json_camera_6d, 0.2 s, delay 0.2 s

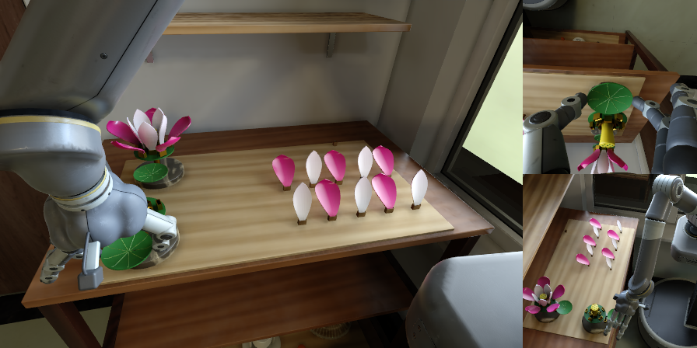R -221 120 468, -12 58 81, -98 8 -20, 78, tips 0 -51 176, 30 107 171, 0 50 178, -30 107 171. Camera 488, 2 -82 -57
{"arm": {"position": [-0.221, 0.120, 0.468], "rotation": [0.185, 0.811, -0.555, -0.976, 0.084, -0.202], "gripper": 0.078, "thumb": [0.000, -0.051, 0.176], "index": [0.030, 0.107, 0.171], "middle": [0.000, 0.050, 0.178], "ring": [-0.030, 0.107, 0.171]}}

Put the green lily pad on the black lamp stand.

{"arm": {"position": [-0.221, 0.131, 0.478], "rotation": [0.185, 0.812, -0.554, -0.976, 0.083, -0.204], "gripper": 0.063, "thumb": [0.000, -0.047, 0.176], "index": [0.030, 0.107, 0.171], "middle": [0.000, 0.043, 0.178], "ring": [-0.030, 0.107, 0.171]}}
